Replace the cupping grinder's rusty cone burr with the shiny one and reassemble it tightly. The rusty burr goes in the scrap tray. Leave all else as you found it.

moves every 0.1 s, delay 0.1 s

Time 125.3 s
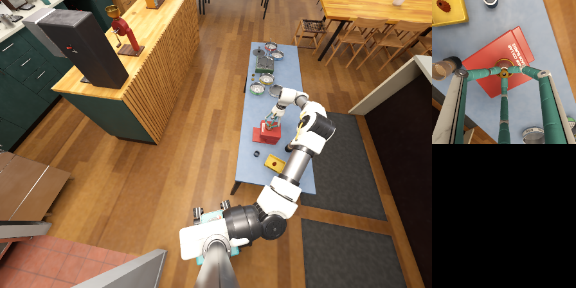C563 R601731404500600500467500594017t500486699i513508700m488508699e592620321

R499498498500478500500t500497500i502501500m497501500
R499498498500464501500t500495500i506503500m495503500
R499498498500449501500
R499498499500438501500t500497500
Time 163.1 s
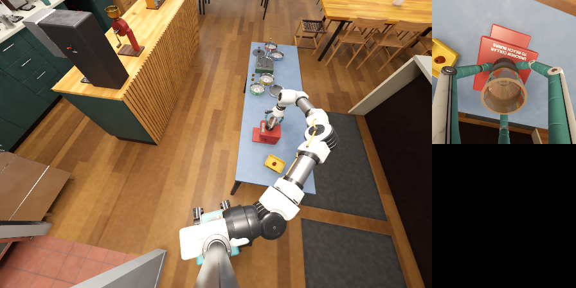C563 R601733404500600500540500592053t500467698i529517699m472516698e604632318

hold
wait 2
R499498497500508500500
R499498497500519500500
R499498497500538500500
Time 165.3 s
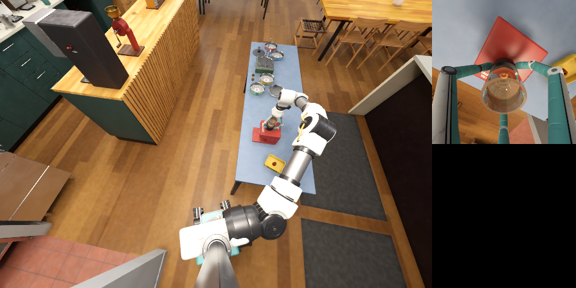C563 R601733404500600500476501403053t500467698i529516698m472515698e594621321

R499499498500572500500e502509503
R499498498500573500500e501508503
R500499498500573500500
R500499498500573500500m534478487e501508503
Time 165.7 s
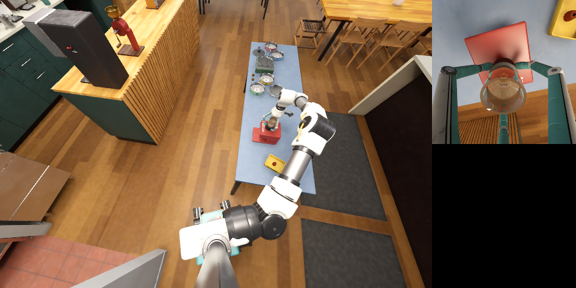C563 R601733404500600500413500451053t500467698i529516698m471515698e594621321

R500499498500572500500e500507503
R500499498500572500500e503509502
R500499497500572500500t500528492i466477486e502508503
R500499497500572500500e500506503
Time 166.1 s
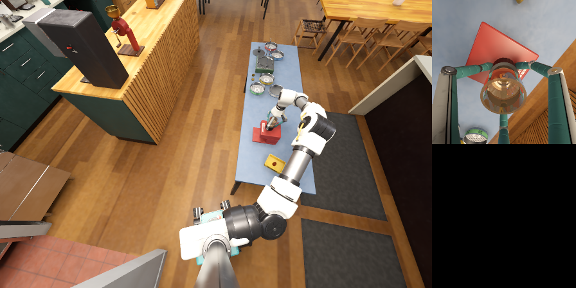C563 R601733404500600500405500530053t500467698i529516698m471516698e594621321

R500499497500570500500
R499499497500558500500
R499498497500543500500
R499498497500525500500
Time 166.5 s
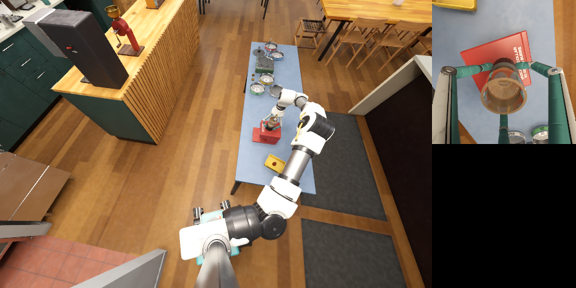C563 R601733404500600500453500588053t500467698i529517698m471516698e592621322

hold
hold
hold
hold
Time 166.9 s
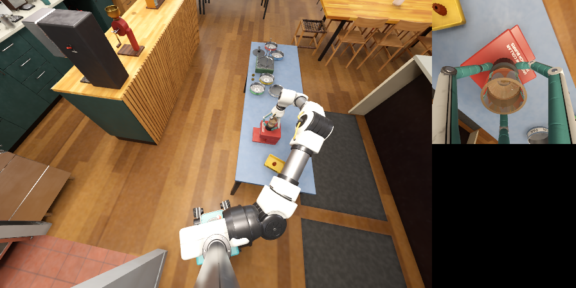C563 R601733404500600500473500596053t500467698i529517698m471516698e591620322

R499498498500500500500
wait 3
R499498497500498500500t500524494i470479489m529480489
R499499497500497500500t500510498i487491497m513491497
R499499497500494500500t500499500i501500500m500500501
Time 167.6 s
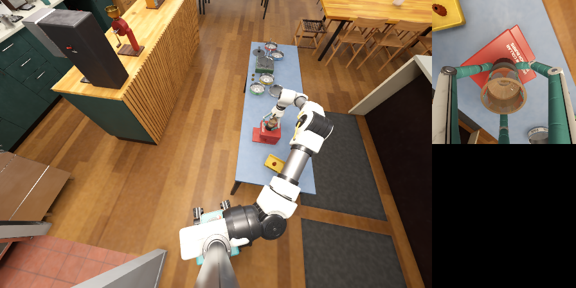C563 R601733404500600500473500596053t500467698i529517699m471516698e590620322

R499499497500491500500i501500500m499501500
R499499498500482500500t500498500i502500500
R499499499500471500500t500498500i502499500m499500499e514515497
R499498499500455500500t500495500i504501500m497502500
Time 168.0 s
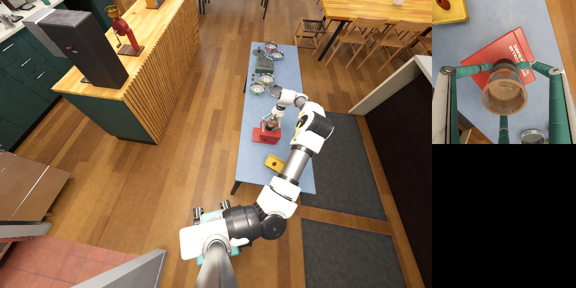C563 R601734404500600500461500592059t500465698i531518699m468517699e591620322

R499497499500442500500t500494500i505503500m495504500
R500497498500433500500t500495501
R499497499500429500500t500497501
R499498499500427500500i501501501m499501501
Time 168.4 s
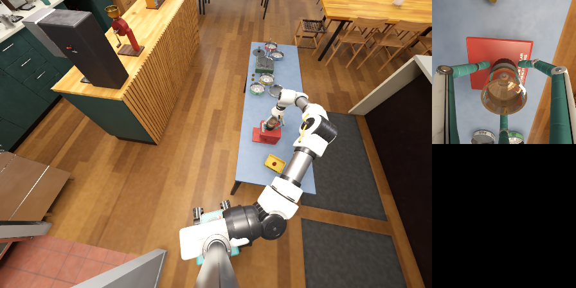C563 R601733404500600500414500551070t500459699i536521699m464521699e596623320

R499498499500427500500m500500501
R499498499500427500500
R499498498500427500500
R499498498500427500500
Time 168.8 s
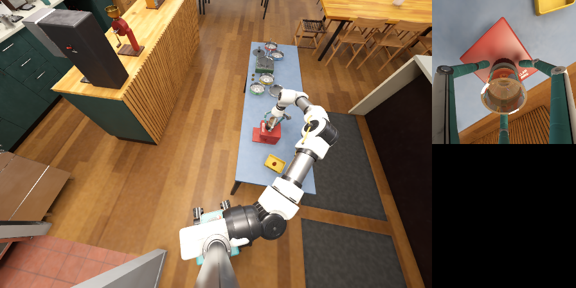C563 R601733404500600500404500471072t500458699i537521700m463521700e599626319

R499498498500427500500
R499498498500427500500
R499498499500427500500
R499498499500428500500
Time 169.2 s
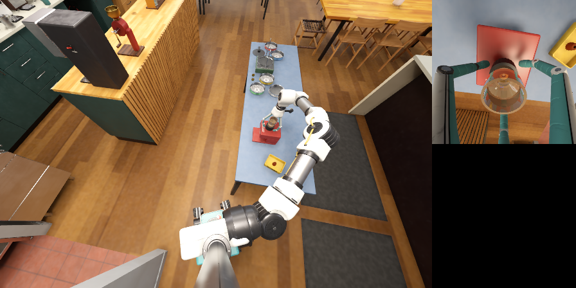C563 R601733404500600500456500410072t500458699i537521700m463521700e602628318

R499498499499428500500
R499498498499427500500
R499498498500427500500
R499498498500427501500
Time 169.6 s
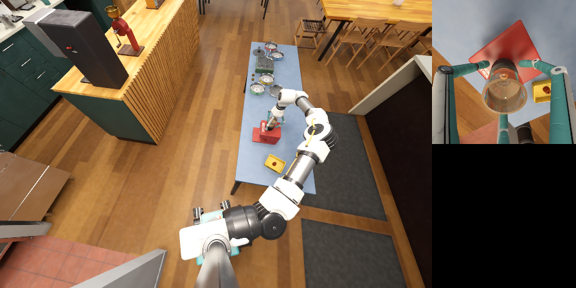C563 R601733404500600500536500407072t500458699i537521700m463521700e603631318

R499498498500427500500
R499498498500427500500
R499498499500427500500
R499499498500427500500
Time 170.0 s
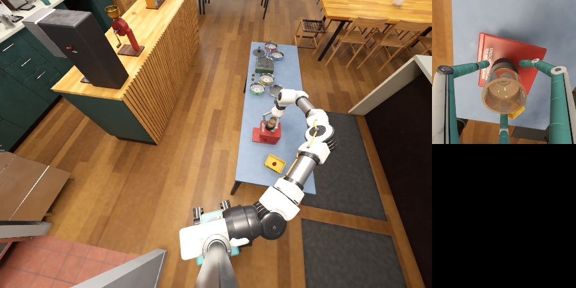C563 R601733404500600500593500463072t500458699i537521700m463521700e605633317

R499498498500427500500e500506502
R499498498500427500500
R499498498499430500500
R499498498499442500500
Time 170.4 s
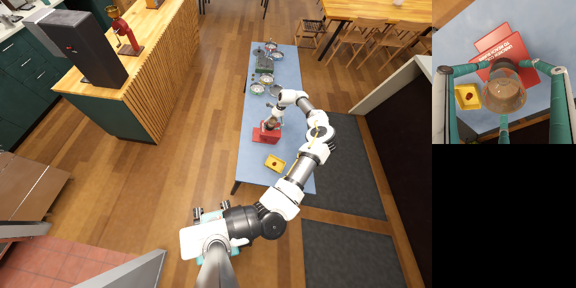C563 R601733404500600500590499543072t500458699i537521700m463521700e606634317

R499499498500457500500
R499499498500475500500
hold
R499498498
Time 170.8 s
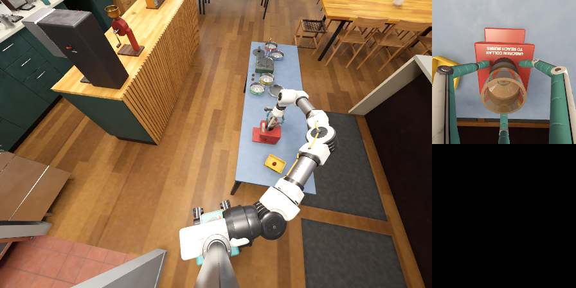C563 R601733404500600500560500580072t500458699i537521700m463521700e606635317

hold
hold
Rt500502501i498498500m503499500
Rt500508501i493496500m507496500
R498498499500501500500t500503500i496498500m504498500
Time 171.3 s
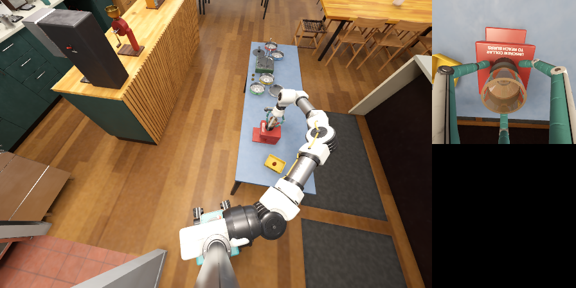C563 R601733404500600500559500580069t500459700i536520700m465520700e606635317

R498498498500502500500t500513497i483491496m516490496
R499498498500504500500t500504500i497498500m503498500
R499498498500506500500t500505499i494496499m506496499
R499498498500513500500t500516496i479488494m521488494
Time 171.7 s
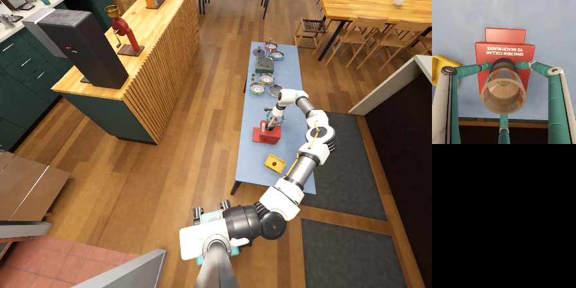C563 R601733404500600500561500579057t500466699i530517699m470518699e606635317

R499499498500523500500t500527492i465480487m534479487
R499498498501541500500t500529492i462479486m536478486
R499498498501556500500t500527492i464480487m534478487
R499498498501567500500
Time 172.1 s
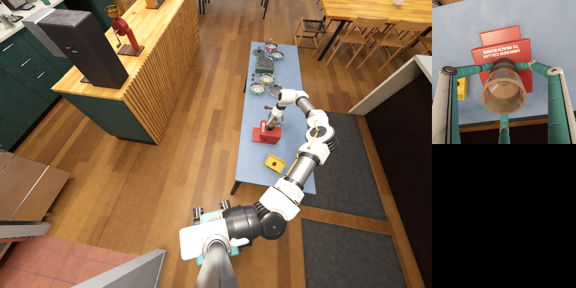C563 R601733404500600500582500557053t500467698i529517699m472517699e606634317

R499498499500571500500t500526493i466481488m533479488
R499498499500573500500t500525493i466480488m532479488
R499498498500573500500
R499498498500574499500
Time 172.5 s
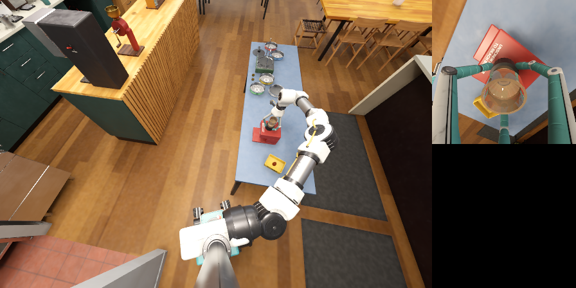C563 R601733404500600500598500482053t500468698i529517699m472518699e604632318

R499498498500574499500
R499498498500573499500i466481488
R499498498501573500500m533478488e495498504
R499498498501573500500
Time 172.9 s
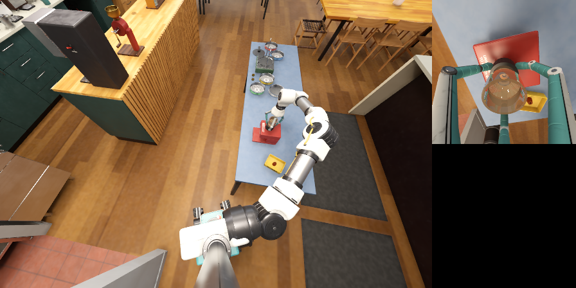C563 R601733404500600500553500415053t500467698i529517699m472517699e602629319

R499498498501573500500
R499498498500573499500
R499498498500573499500
R499498498500573499500
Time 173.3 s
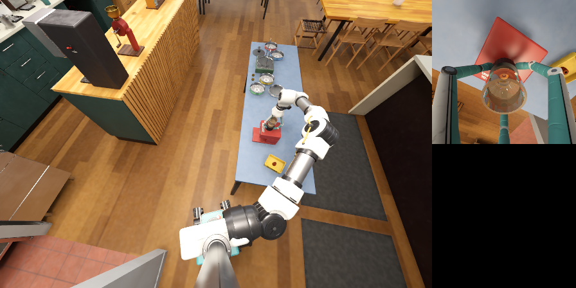C563 R601733404500600500474500404053t500467698i528517699m472517699e600626319

R499498498500574500500
R499498498500574500500e491499506
R499498498500573500500
R499498498500573499500
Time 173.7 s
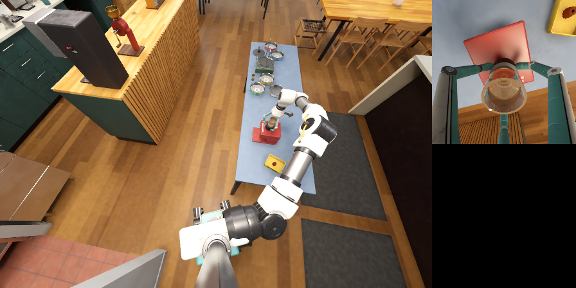C563 R601733404500600500411500455053t500467698i528517699m472517699e596623320

R499498498500573499500e494502504
R499498498500573499500e498505503
R499498498500573500500e501507502
R499498498500573500500e501507502
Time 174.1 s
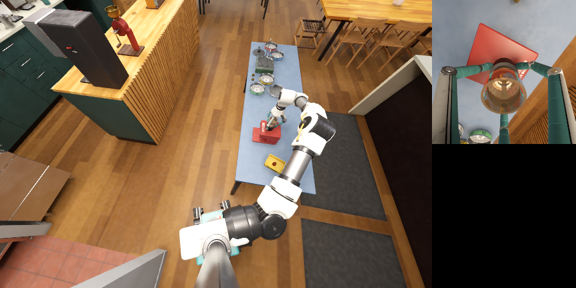C563 R601733404500600500406500534053t500467698i528517699m472517699e594622321

R499498498500571500500
R499498498500559499500
R499498498500543500500
R499498498500525500500
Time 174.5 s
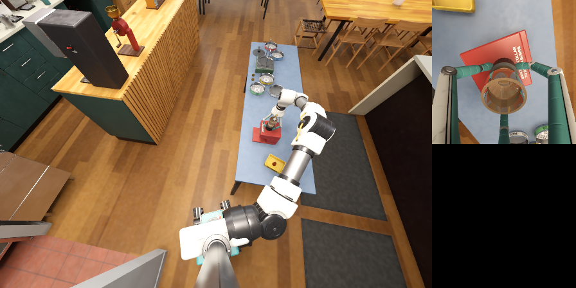C563 R601733404500600500455500589053t500467698i528517699m472517699e593621321

R499498498500512500500
hold
hold
hold
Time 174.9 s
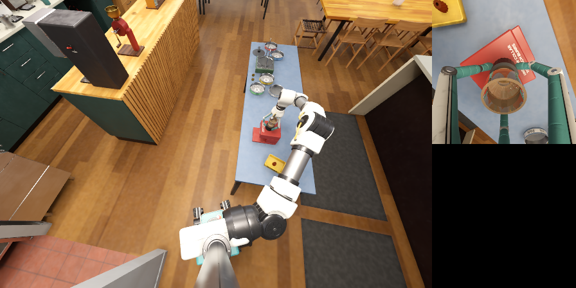C563 R601733404500600500469500595053t500467698i528517699m472517699e592620322

R499498498500499500500t500519496i474485492m526484492
R499498498500498500500t500506499i491495498m509494498
R499498498500495500500t500499500i501500500m499500500
R499498498500492500500t500499500i501500500m499501500
R499498498500483500500t500498500i502500500m499501500
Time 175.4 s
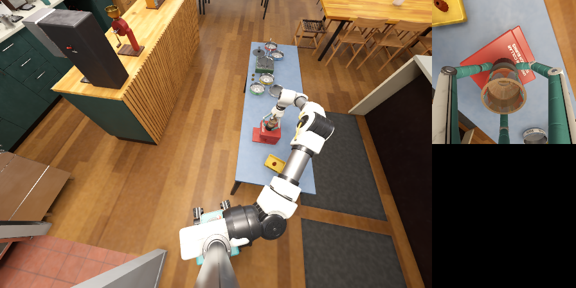C563 R601733404500600500467500594056t500466698i529518699m470517699e592620322

R499498498500472500500t500498500i502501500m499501500
R499498498500456500500t500494500i505502500m495503500e512514499
R499499498500442500500t500494500i505503500m495503500
R499499498500433500500i504502500
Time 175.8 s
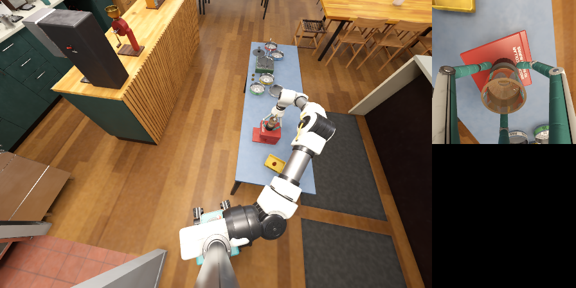C563 R601733404500600500443500582062t500463699i532520699m468519699e593621321

R499499499500429500500t500498501
R499498499500428500500
R499498499500428500500
R499498498500427500500
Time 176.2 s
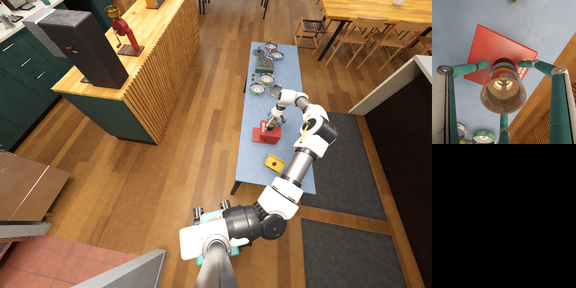C563 R601733404500600500402500519071t500458699i536522699m464521699e598624320

R499498498500427500500i501500501
R499498498500427500500
R499498499500428500500
R499498498500428500500
